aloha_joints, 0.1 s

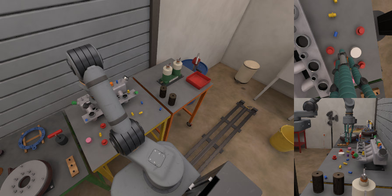R joints -20 19 35 118 -27 35 71, 531 16 994, -3 -16 -99, -89 -45 10, 27. Torso joints 885. Base. Camera 2 122 1716, 52 -40 -76, -61 -79 0
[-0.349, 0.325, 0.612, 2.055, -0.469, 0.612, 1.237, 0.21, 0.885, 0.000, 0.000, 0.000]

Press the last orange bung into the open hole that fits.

[-0.272, 0.239, 0.631, 1.890, -0.445, 0.719, 0.944, 0.01, 0.885, 0.000, 0.000, 0.000]
